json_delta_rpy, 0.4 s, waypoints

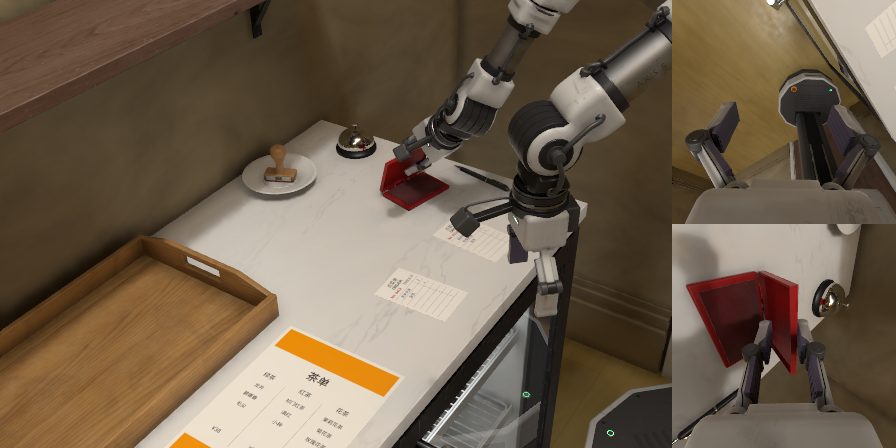R 611 -284 66, 36 -59 -72, 39 -61 69, 27. L 564 250 186, 0 0 -100, 0 -100 0, 96. Camera 883 1030 886, -8 -81 -58, -99 14 -6

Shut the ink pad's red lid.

{"right": {"position": {"x": -23.5, "y": 37.4, "z": -13.6}, "rotation": {"roll": 23.9, "pitch": 14.0, "yaw": 3.0}}, "left": {"position": {"x": -0.5, "y": -0.5, "z": 0.4}, "rotation": {"roll": 0.0, "pitch": -0.1, "yaw": 0.0}}}
